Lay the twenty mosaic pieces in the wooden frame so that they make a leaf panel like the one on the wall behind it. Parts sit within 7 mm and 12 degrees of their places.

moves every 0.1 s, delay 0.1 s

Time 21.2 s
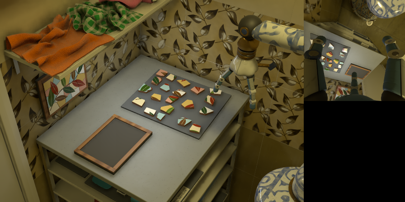C540 R573729529500600500437500422142t500418647i571541647m429541647e633667475

hold
B503500501
B509501503
B518502506
B526503508
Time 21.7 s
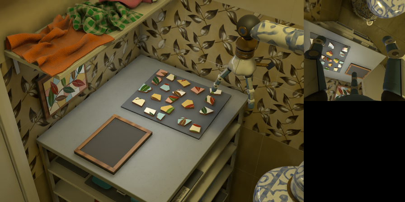C540 R569729530500600500438500422142t500418647i571541647m429541647e630667477

B533503510
B539504512
B543504514
B545505515
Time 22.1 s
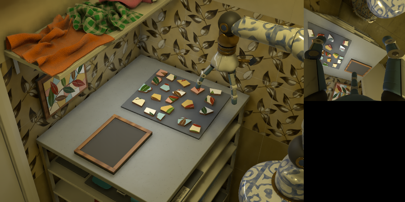C540 R554729537500600499440499420142t500418647i571541647m429541647e616667485

B544505514
B541505513
B538504512
B532503511
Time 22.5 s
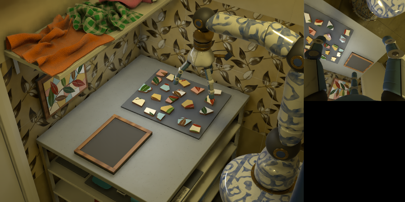C540 R535729543500600500444500417142t500418647i571541647m429541647e599667494

B525502508
B516501505
B507501502
hold
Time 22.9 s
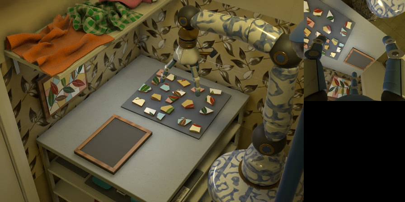C540 R527729546500600500445500416142t500418647i571541647m429541647e592667497

hold
hold
hold
hold
R499502503500501500500t500504500i496498500m504498500
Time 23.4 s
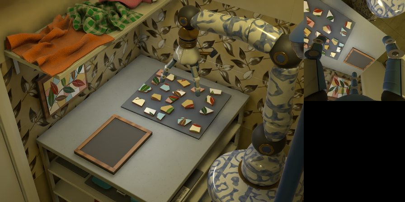C540 R527729545500600500445500416142t500418647i571541647m429541647e592667497

R499505508500502500500t500510500i492495500m508495500
R499508515500505500500t500512500i490494500m510494500
R499511521500507500500t500510500i491495500m509495500
R500514526500508500500t500507500i491495500m509495500
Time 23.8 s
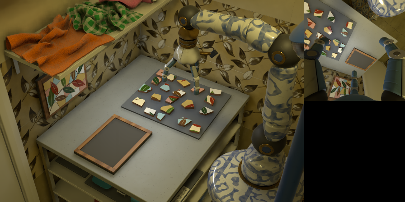C540 R528731550500600499441499419126t500429647i562535647m439535647e589667499

R500516529501509500500t500505500i491495500m509495500
R500517530501509500500t500505500i491495500m509495500
R500517530501510499500t500506500i491495500m509495500
R500517530501510500500t500507500i491495500m509495500
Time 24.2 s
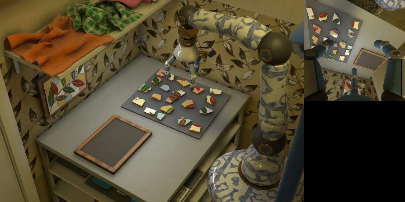C540 R528738563500600499431499428105t500436647i551530647m449530647e581669504

R500518530501509500500t500508500i491495500m509495500
R501517530500509500500t500508500i490494500m510494500
R500517530500509500500t500508500i490494500m510494500
R500518530501509500500t500508500i490494500m510494500
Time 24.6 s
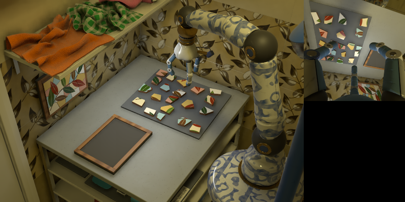C540 R529746576500600499421499439082t500446647i540523647m460523647e573671511

R500518530501510500500t500508500i490494500m510494500
R500518530501510500500t500510500i495497500m505497500
R500519529501509500500t500512499i495497499m505497499
R500519529501509500500t500512500
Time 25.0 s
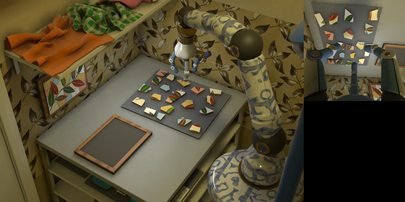C540 R530753589500600499413500451060t500457647i531518647m469518647e565676520

R500519529501509500500t500507498i488493496m513493496
R500519529501509500500t500501500i499500500m501500500
R500519528501509500500t500504499i497498499m503498499
R500520528501509500500t500501501i505503502m495503502
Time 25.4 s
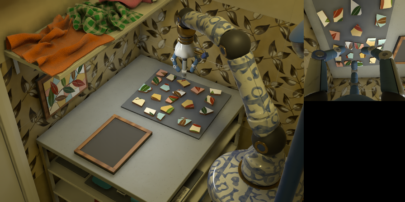C540 R531762602500600500407500463045t500465646i525514645m476514645e559683530

R500520528501509500500
R500521528500509500500
R501522528500508500500m498501500
R500523527501508501500
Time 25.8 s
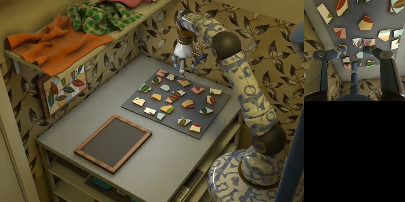C540 R532772616501600499403500478050t500467647i528516647m472516647e555692541

R500523525501508501500
R500524523501507500500
R500525522501507500500
R499523516501505500500e495521515
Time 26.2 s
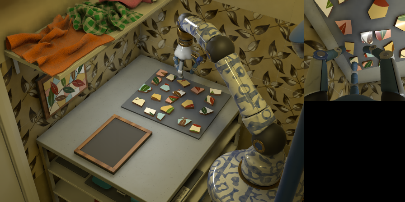C540 R533781626500600499401500487050t500467647i528516647m471517646e554702550

R499520511501503500500
R499514505501502500500
R499509502
R499504500
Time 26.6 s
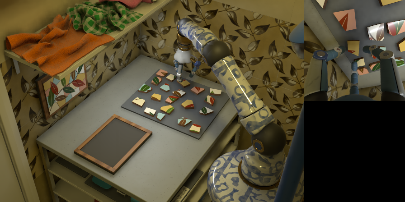C540 R533788630500600500400500492050t500467647i528516647m471517646e552707553

hold
hold
hold
hold
hold
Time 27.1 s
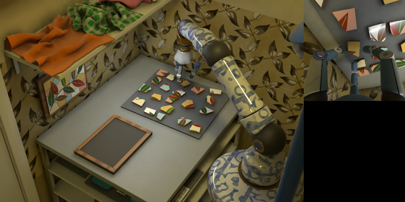C540 R533789630500600500400500492050t500467647i528516647m471517646e552707553

R498501500
R497501500
hold
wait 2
R501511499499500500500
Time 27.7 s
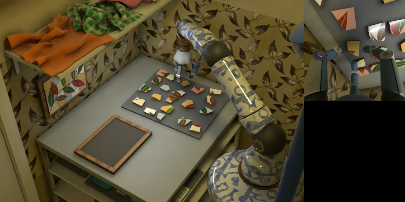C540 R533789630500600500400500492050t500467647i528516647m471517646e552707553

R502520499
R501519500
R500512500t500503500i497498500m502499500
R499506500t500505500i495497500m504498500
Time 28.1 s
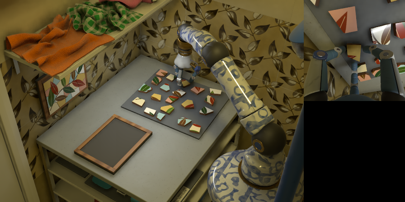C540 R533796630500600499400500492049t500467647i528516647m472517646e552709554

R499503500t500505500
Rt500505500i495497500m504498500
Rt500501500i499499500m501499500
Rt500504498i494497497m505497498
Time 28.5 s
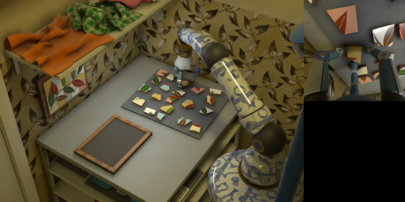C540 R533797630500600499400500492041t500472646i524514646m475515646e552709554

Rt500506497i492495496m507496497
Rt500506498i493495497
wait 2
R499499500
R499496500
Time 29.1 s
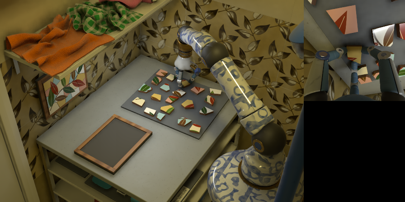C540 R533796630500600499400500492040t500472646i524514646m475514646e552709554

R499492500
R498489499
R495489495500502500500
R491491490499503500500
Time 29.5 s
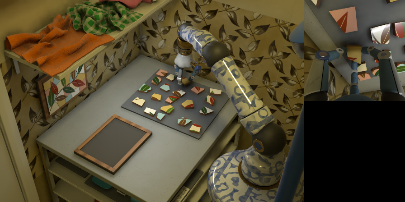C540 R533792629500600500400500493040t500472646i524514646m475514646e552707553

R481491481499506500500
R472491471500509500500
R464492461500512501500
R460493457500514501500e483484468
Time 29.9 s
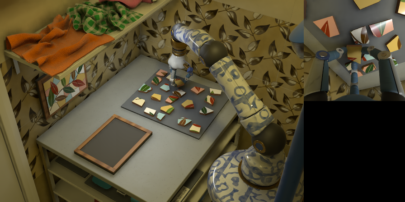C540 R522788618499600499400499506040t500472646i524514646m475514646e548701544

R458494456500515501500e482487467
R457496455500515501500
R458497455499514501500
R458497455499514501500
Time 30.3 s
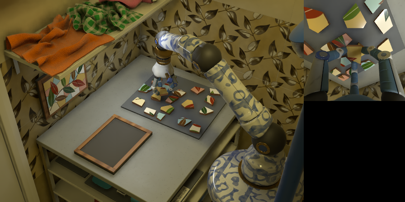C540 R501786596497600500405497531040t500472646i524514646m475514646e540696530

R458498455499515501500
R457498455499515501500
R458499455499514501500
R458499455500514502500e487503473
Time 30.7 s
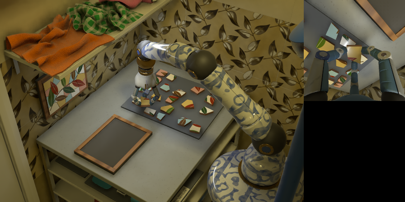C540 R483785577496600500414496551040t500472646i524514646m475514646e535696518

R458500456500515502500e486506473
R457500455499515501500
R458501455499514501500
R458502455499514502500
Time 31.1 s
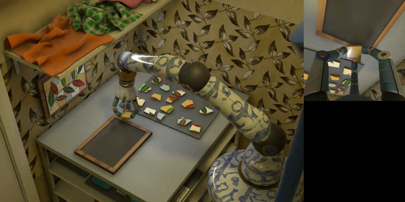C540 R467785560495600501426496567040t500472646i524514646m475514646e528699507

R458503455499515502500
R458503455499515502500
R458504456499514502500
R460505457499514502500
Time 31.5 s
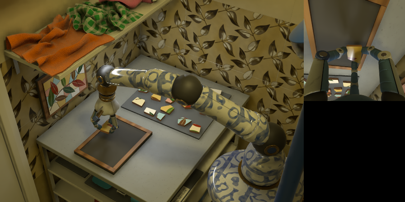C540 R449786541493600501442495582040t500472646i524514646m475514646e521707499

R466506464499512501500
R473507471499509501500
R482508482499506501500
R489508490499503501500
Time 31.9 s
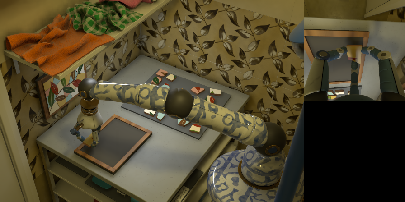C540 R437788528492600501455495589040t500472646i524514646m475514646e516716497

R494505496
hold
R499500500
hold
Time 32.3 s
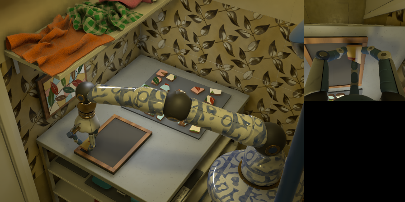C540 R436789527491600501456495590040t500472646i524514646m475514646e516717497

hold
R498502502500501500500
R497503504499501500500
R497504505
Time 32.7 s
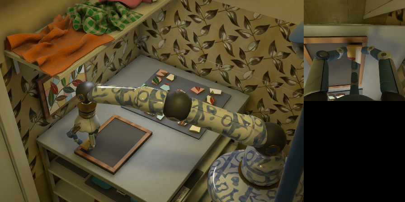C540 R436790528491600500456496590040t500472646i524514646m475514646e516718497

R497504504499501499500
R498504502
R498505500
R498505499
